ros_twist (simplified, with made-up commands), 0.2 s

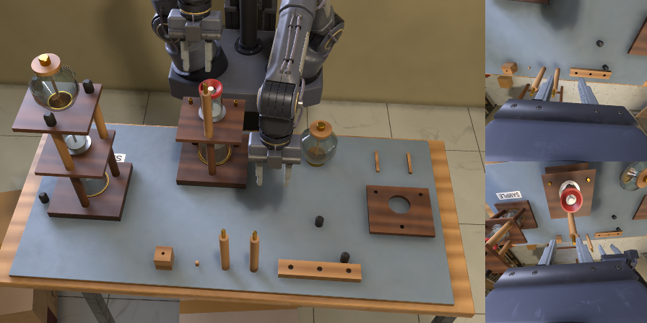R 402 -87 408, 26 0 -97, -1 100 0, 38. L 592 96 250, 16 0 -99, 0 100 0, 48. Base. Camera 1317 86 1280, -60 -5 -80, -7 100 0

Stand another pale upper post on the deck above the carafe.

right_twist: {linear: {x: -0.053, y: -0.217, z: 0.016}, angular: {x: 0.00, y: 0.00, z: 0.00}}
right_gripper: {position: 0.038}
left_twist: {linear: {x: 0.124, y: -0.206, z: 0.006}, angular: {x: 0.00, y: -0.31, z: 0.00}}
left_gripper: {position: 0.048}
cmd_vel: {linear: {x: 0.000, y: 0.000}, angular: {z: 0.00}}
